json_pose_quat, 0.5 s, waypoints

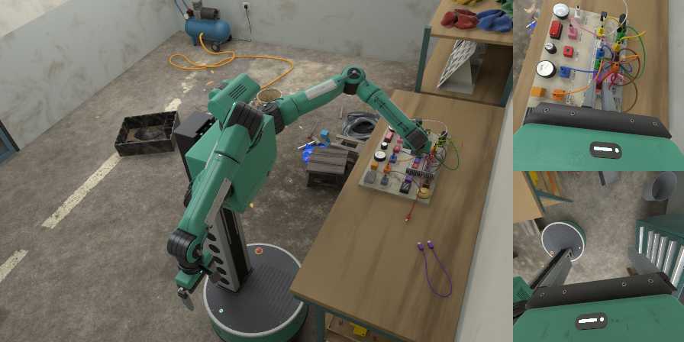R 262 -536 420, 0 0 -100, 0 -100 0, 110. L 634 562 178, -1 63 -78, 100 1 -1, 11. Base. Camera 823 -963 1471, -42 60 -68, 87 48 -12
{"right": {"position": [0.262, -0.536, 0.420], "rotation": [0.000, 1.000, 0.000, -0.001], "gripper": 0.110}, "left": {"position": [0.634, 0.562, 0.178], "rotation": [0.240, -0.665, -0.667, -0.234], "gripper": 0.011}, "base": [0.000, 0.000, 0.000]}

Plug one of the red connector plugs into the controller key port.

{"right": {"position": [0.262, -0.537, 0.420]}, "left": {"position": [0.634, 0.560, 0.115], "rotation": [0.238, -0.666, -0.666, -0.235], "gripper": 0.006}}
